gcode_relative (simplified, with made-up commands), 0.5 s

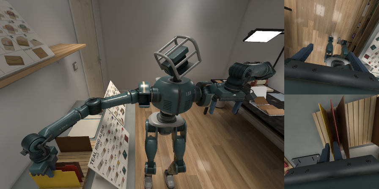R 432 -671 1015, 0 1 -100, -100 1 0, 12. L 313 163 1270, 0 0 -100, 0 -100 0, 110. Base. Camera 799 -275 1649, -87 6 -50, 6 100 2

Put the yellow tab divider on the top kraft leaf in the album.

T1 G91 G1 X0.0 Y0.1 Z1.7 A0.0 B0.0 C0.0 S0.3
